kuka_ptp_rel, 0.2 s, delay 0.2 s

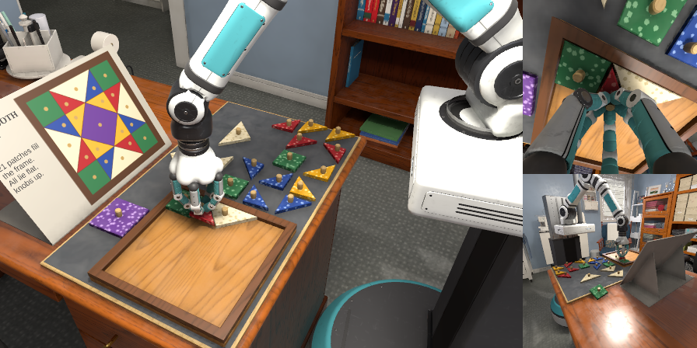R joints -17 42 103 0 35 -124, 566 157 67, 0 0 -100, -79 62 0, 9, tips 0 -11 146, 11 -3 147, 7 10 147, -8 10 146, -12 -4 147. Torso joints 686. Base. Camera 241 770 704, 23 -74 -63, -95 -30 1

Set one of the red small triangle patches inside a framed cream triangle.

PTP_REL {A1 0.32, A2 0.38, A3 -0.01, A4 0.00, A5 -0.37, A6 -0.32}
GRIP(0.0)
SET_thumb({thumb_x 0.0, thumb_y -10.1, thumb_z 5.1})
SET_index({index_x 15.0, index_y -4.0, index_z 9.0})
SET_middle({middle_x 9.0, middle_y 13.1, middle_z 9.0})
SET_ring({ring_x -8.0, ring_y 12.0, ring_z 8.0})
SET_little({little_x -15.0, little_y -4.0, little_z 8.0})
